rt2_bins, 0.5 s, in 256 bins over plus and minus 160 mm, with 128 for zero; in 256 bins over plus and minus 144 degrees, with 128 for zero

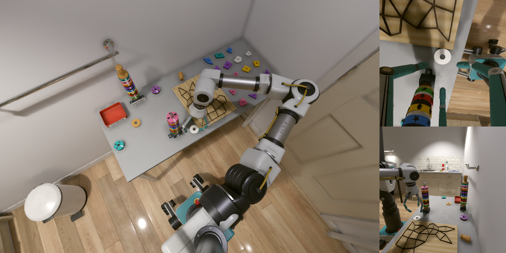R 411 -273 837, 0 20 -98, -86 49 10, 73, tips 0 -43 199, 37 21 199, -37 21 200. Camera 160 -46 1722, 27 -23 -93, -64 -77 0

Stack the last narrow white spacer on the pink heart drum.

0 128 128 124 128 128 128 148 128 128 128 128 128 128 128 128 128
